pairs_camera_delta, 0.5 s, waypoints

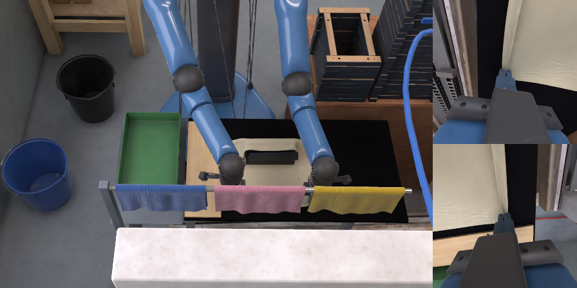R 44 185 1686, -1 53 85, -1 85 -53, 2. L 320 194 1684, -1 53 85, 1 -85 53, 2. Base. Camera 1542, 1 -53 -85

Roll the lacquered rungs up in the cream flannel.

R: position x=-1 y=-4 z=-3 rotation rx=-0.7 ry=+0.0 rz=+0.0 grip=-2 | L: position x=+1 y=-5 z=-2 rotation rx=-0.7 ry=+0.0 rz=+0.0 grip=-2 | base forward=+0 left=+0 turn_left=+0.0
